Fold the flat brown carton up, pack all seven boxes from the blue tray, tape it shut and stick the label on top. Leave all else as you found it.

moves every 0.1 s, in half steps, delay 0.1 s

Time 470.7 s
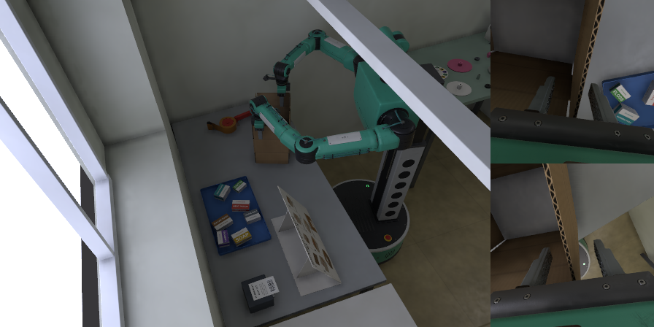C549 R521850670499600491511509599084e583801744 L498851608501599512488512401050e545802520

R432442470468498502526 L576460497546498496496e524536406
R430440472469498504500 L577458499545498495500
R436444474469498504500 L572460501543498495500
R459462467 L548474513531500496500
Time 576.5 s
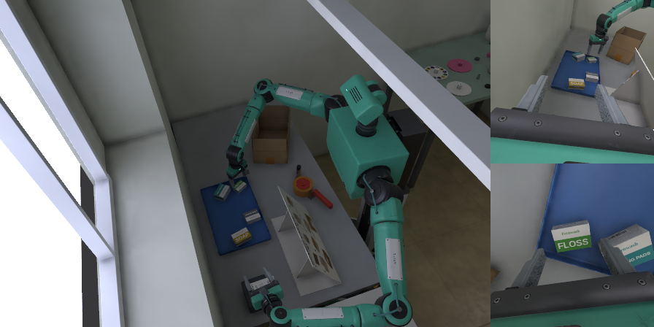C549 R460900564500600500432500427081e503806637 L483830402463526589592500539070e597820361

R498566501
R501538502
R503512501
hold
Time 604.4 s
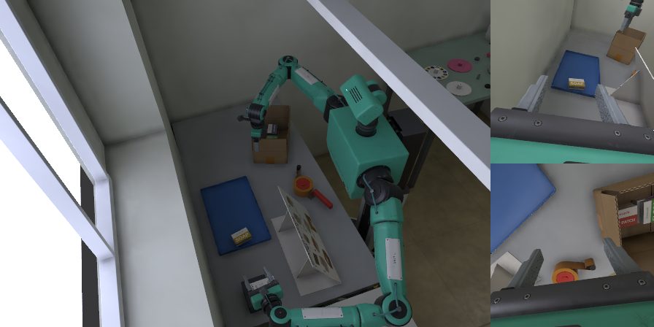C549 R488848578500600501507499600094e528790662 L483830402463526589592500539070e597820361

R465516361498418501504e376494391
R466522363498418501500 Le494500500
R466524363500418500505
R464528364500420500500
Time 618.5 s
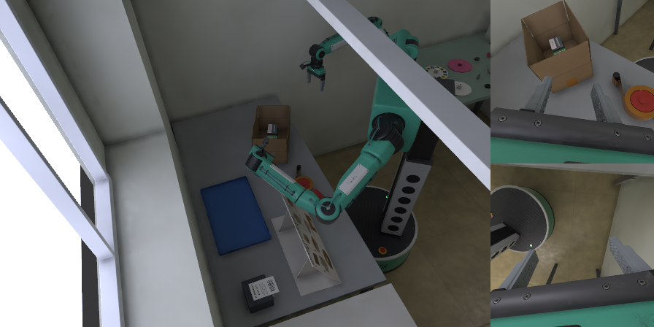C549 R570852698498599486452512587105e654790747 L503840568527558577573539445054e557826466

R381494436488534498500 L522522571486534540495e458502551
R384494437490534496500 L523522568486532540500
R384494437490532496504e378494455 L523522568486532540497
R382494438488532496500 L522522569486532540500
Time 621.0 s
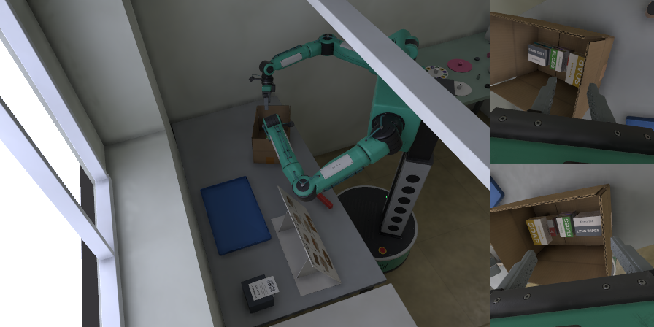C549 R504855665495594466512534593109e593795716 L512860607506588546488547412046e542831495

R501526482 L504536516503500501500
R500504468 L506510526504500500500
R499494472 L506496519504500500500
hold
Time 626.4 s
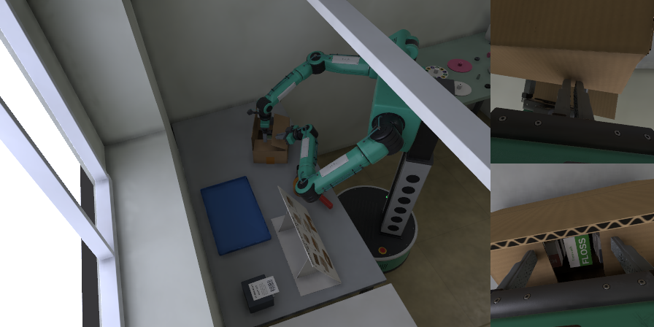C549 R500886641500600499514501599110e575801688 L515876621425551542451500413006e546845504

L491530461482498466500
L495528478482500466500
L498520490489500479500
hold
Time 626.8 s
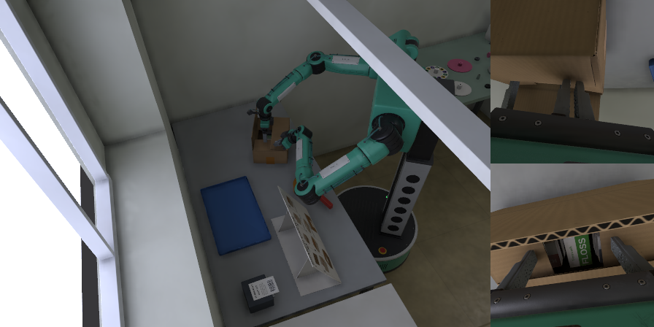C549 R500886641500600500514500599110e575801688 L513881614437570534452500412007e544841502

hold
hold
R502454499498490505495
R501408497496478512476e514446533 L504510498
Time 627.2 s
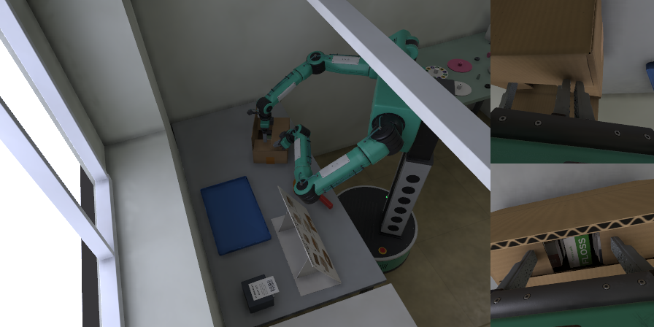C549 R500883641499600499511501599109e576800689 L512881614438571534452500412007e544841502

R498388494492460523500
R496402491490448530500
R488412492490442534500
R478420494493444535474e525474540
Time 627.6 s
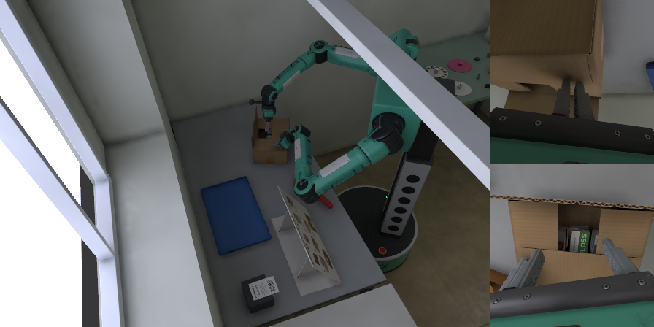C549 R499862639480598490477505597086e582789700 L513881614438570534452500412007e544840502

R459440495497454529500
R443460497498468522500
R435494498499482513500 L502510499498500496500
R438522501499490507500
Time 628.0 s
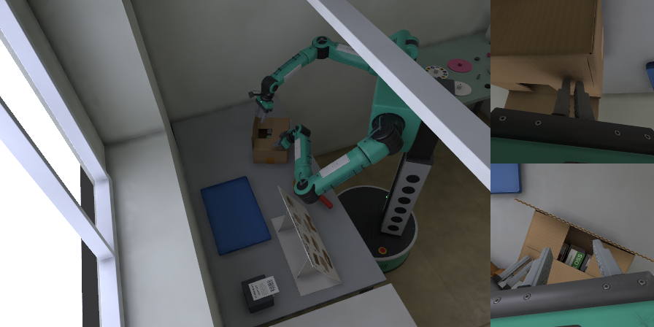C549 R488854639468593482453500588060e582789700 L513881614438571534452500412007e544841502

R461540501
R485544500 L504510498
R512534497499500503500e501514502
R528522495497500508500
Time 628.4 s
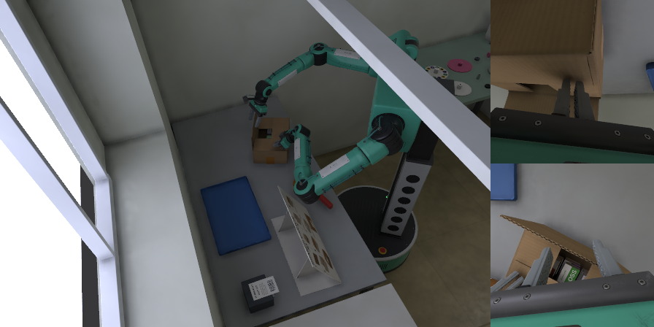C549 R483862639467592481451500587060e580794697 L513881614438571534452500412007e544841502

R542508496493500514500
R548508496490500517500
R550512497487500520500
R552518494484500524500
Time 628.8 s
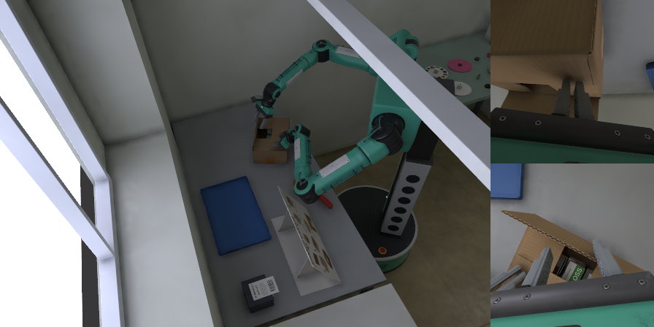C549 R491863637455586476451499587060e587795708 L513881614438571534452500412007e544841502

R550524495484498524500
R547528494482498525500
R541534494484500524500e542550539
R536538494484500524500e541560533
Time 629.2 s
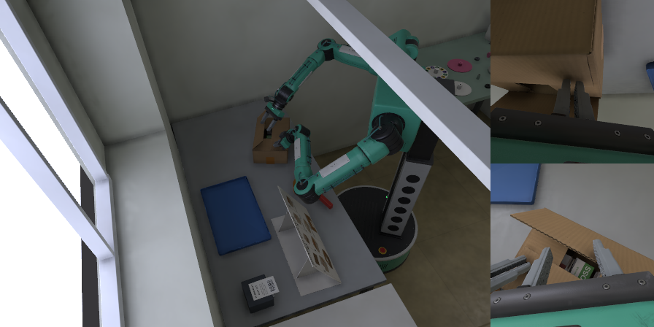C549 R500868636440573466450499586060e596803718 L513881614438571534452500412007e544841502

R532540494483498522500
R527540493483498522510
R521538494484500519500
R517538495486500519500
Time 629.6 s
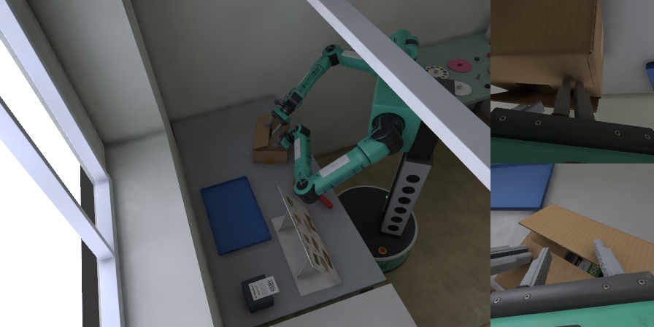C549 R505875635430558459449499586070e606819723 L513881614438571534452500412007e544841502

R509532496490500513500
R503528497494500507500
R497522497495500504500 L504500498
R498524496497500503500 L504490498
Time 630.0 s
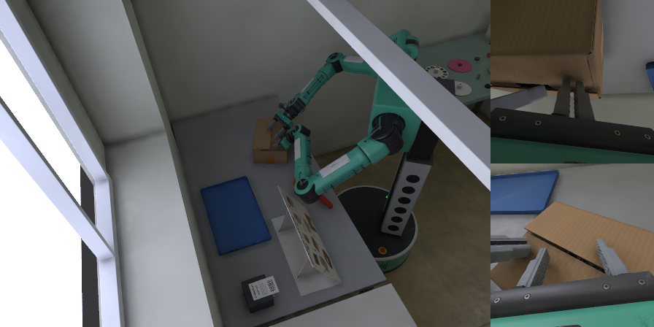C549 R506880634426551456448499586070e611829722 L513881614438571534452500412007e544841502

L504488498
hold
hold
R501510502
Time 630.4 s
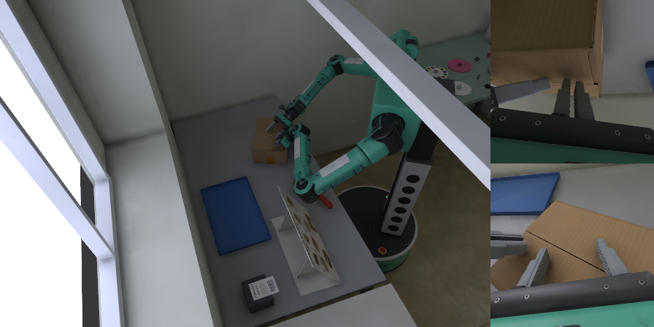C549 R506881634425549455448499585070e612832722 L513880614439572534452500412007e544840502

L501492497
R501512502 L508452482e491474484
R501516502 L515414462e490456465
L531416442502506499500e501454439
L547448429505510496511e520466416
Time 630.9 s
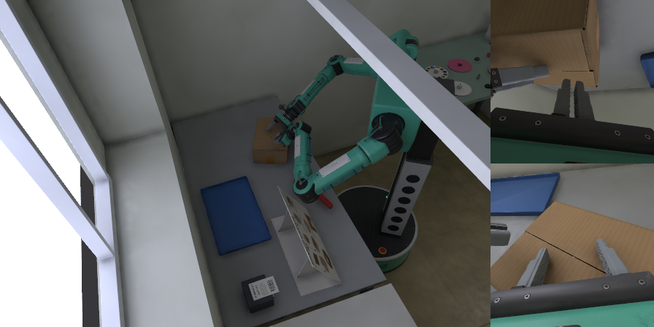C549 R506881634425548455448499585070e612832722 L515868609439572534452500412007e543833495

R501516502500502496500 L560486415507514495500e541474395
L571514409507516495515
L578530404507518495500
R503516501 L578532404505520496514
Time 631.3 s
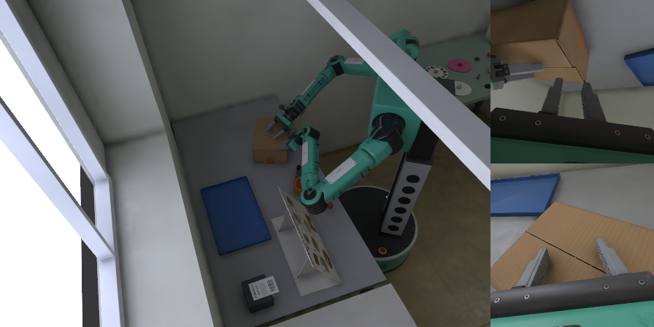C549 R506881634425548455448499585070e612832721 L527866591445572543443506418032e554828471

L578536404503520497500
L575538407502518499512
L575544407501518502500
L573548408499520503506
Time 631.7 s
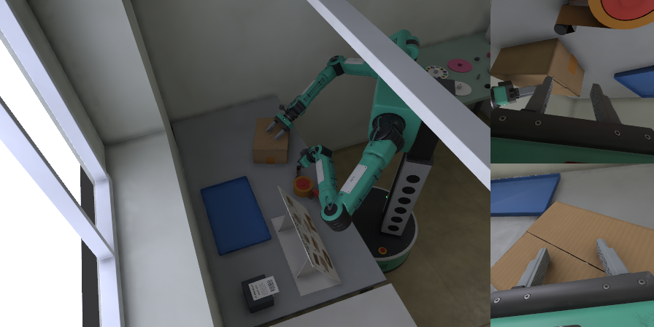C549 R506881634425548455448499585070e612832721 L543874571453571552433508427058e574818448

L571552409495520504500
L568558412494518507500
L564570418495518509500
L557574427495518509500
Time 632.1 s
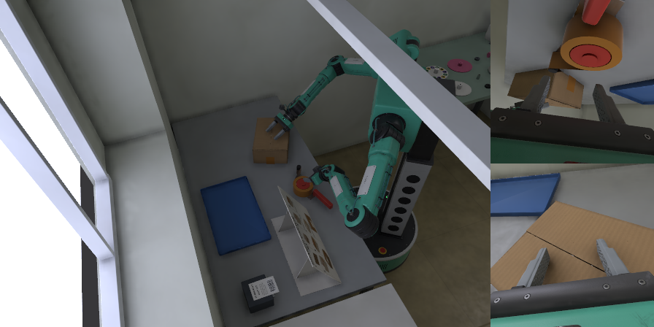C549 R506881634425548455448499585070e612832721 L557886551457571556423504436064e590805437

L536550455495512504500
L513518484496506502500
hold
hold
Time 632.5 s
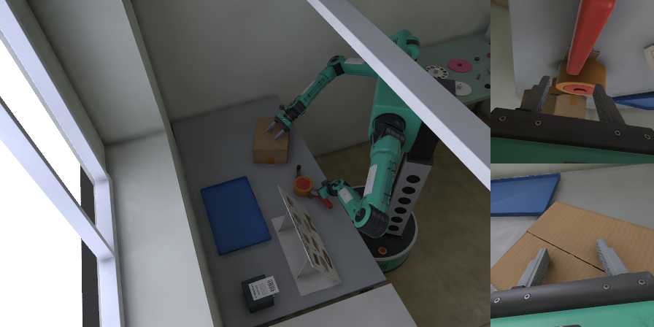C549 R506881634425548455448499585070e612832721 L563894543459571558418500442064e593802435

hold
hold
L502500504
hold
hold
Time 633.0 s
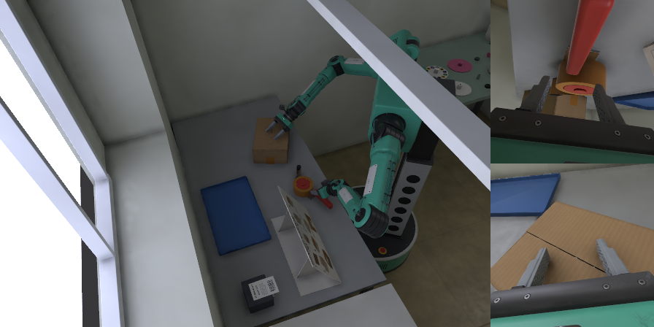C549 R506881634425548455448499585070e612832721 L563894544459571558418500442064e593803435

L501498502
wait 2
L500534500500500500496
L498568501500500500478
L498576501
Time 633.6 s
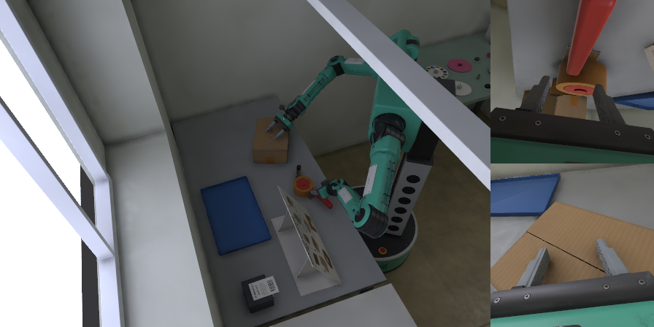C549 R506881634425548455448499585070e612832721 L563899544459571558418500442050e591808437

L498556501e485536510
L502530499
hold
hold
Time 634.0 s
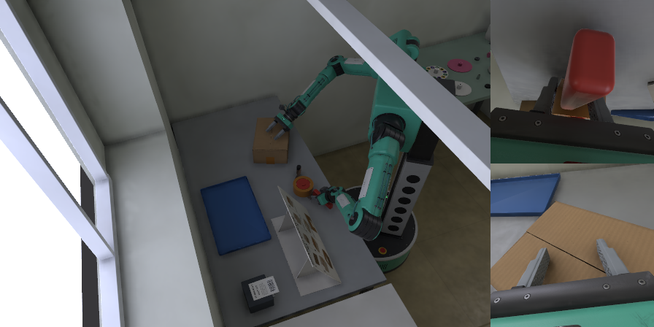C549 R506881634425548455448499585070e612832721 L562909544459571558418500442042e589813438

L500498500500502500460
L500498500500502500460
L500498500500500500461
hold
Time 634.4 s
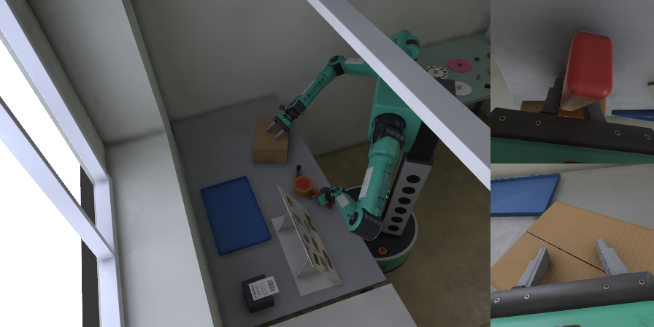C549 R506881634425548455448499585070e612832721 L562909544460571558418500443022e589813438

hold
hold
L498464501497502503500
L491426499496506506500
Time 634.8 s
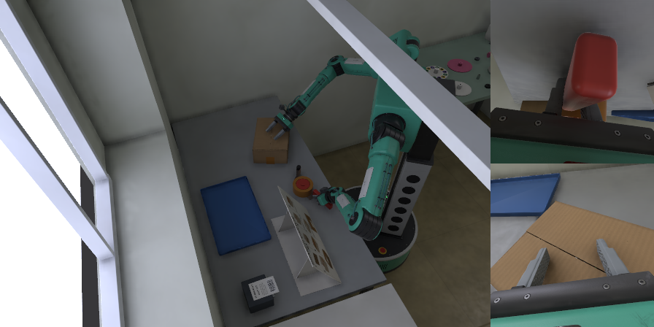C549 R506881634425548455448499585070e612832721 L562907543460571557418500443022e590811438

L470398501490518517500
L451386501483530528500
L434384503478538535500
L428386508475542538500
